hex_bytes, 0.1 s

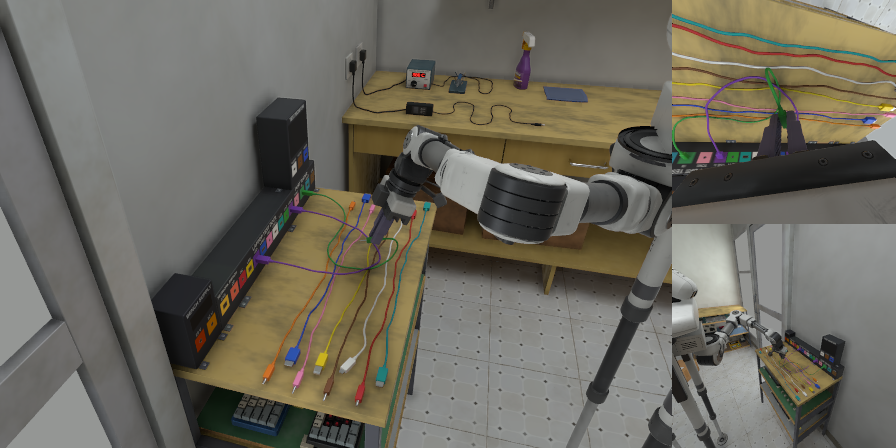R 75 622 876, -39 92 -5, 13 0 -99, 10. Base. Camera 721, -1 56 83, 100 2 0

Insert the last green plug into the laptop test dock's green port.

7466F085285080A8E8FFF800800800
